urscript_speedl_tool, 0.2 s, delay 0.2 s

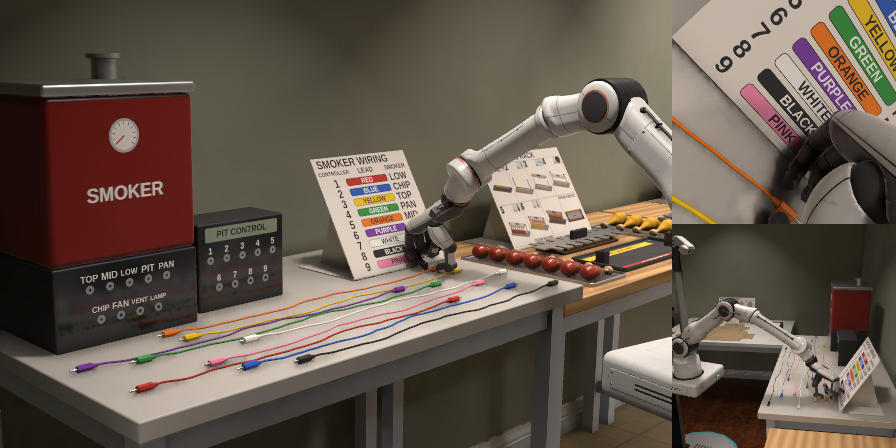R 234 522 2183, 18 97 18, -69 0 73, 13, tips 24 42 154, 25 91 157, 9 62 105, -14 57 94, -31 55 85. Base. Camera 522, 0 18 98, 100 0 0

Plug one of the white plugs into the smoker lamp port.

speedl(in_tool([0.003, -0.006, -0.006, 0.00, 0.00, 0.00]), a=5)
rq_move(231)
set_thumb([0.000, 0.000, 0.000])
set_index([0.000, 0.000, 0.000])
set_middle([0.000, 0.000, 0.000])
set_ring([0.000, 0.000, 0.000])
set_little([0.000, 0.000, 0.000])
set_base([0.000, 0.000, 0.00])
